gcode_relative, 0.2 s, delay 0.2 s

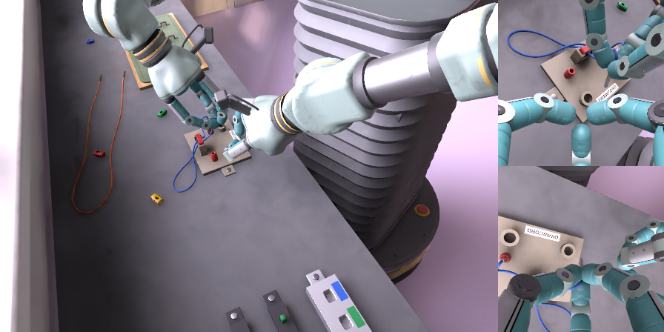R 449 -114 103, -29 40 -87, 61 78 16, 0, tips 0 -7 147, 7 4 147, -8 4 147. L 451 -54 83, 4 -70 -71, -42 -66 62, 12, tips 0 14 132, 12 -7 132, -13 -7 133. Base. Camera 753 303 527, -44 -50 -74, -68 73 -8

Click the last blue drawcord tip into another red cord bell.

T1 G91 G1 X6.0 Y0.6 Z-1.0 A-5.5 B-4.5 C3.0 S0.0
T2 G91 G1 X10.7 Y3.9 Z-1.1 A-5.8 B2.0 C-1.1 S12.7
